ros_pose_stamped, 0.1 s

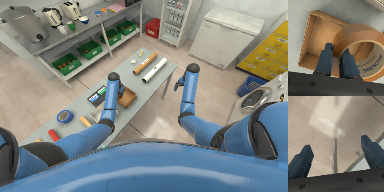R 529 -349 197, 0 0 -100, 0 100 0, 94. L 550 158 140, 0 0 -100, 51 86 0, 19. Base. Camera 96 -3 894, 49 -4 -87, -8 -100 0
right_pose: {position: {x: 0.5288, y: -0.3487, z: 0.1966}, orientation: {x: 0.000, y: -1.000, z: 0.001, w: 0.000}}
right_gripper: {position: 0.0940}
left_pose: {position: {x: 0.5500, y: 0.1580, z: 0.1396}, orientation: {x: 0.262, y: 0.965, z: 0.000, w: 0.001}}
left_gripper: {position: 0.0190}
base: {forward: 0.0000, left: 0.0000, turn_left: 0.000}

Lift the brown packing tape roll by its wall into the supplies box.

right_pose: {position: {x: 0.5292, y: -0.3502, z: 0.1958}, orientation: {x: 0.000, y: -1.000, z: 0.000, w: 0.000}}
left_pose: {position: {x: 0.5506, y: 0.1565, z: 0.1403}, orientation: {x: 0.262, y: 0.965, z: 0.002, w: 0.001}}
left_gripper: {position: 0.0000}
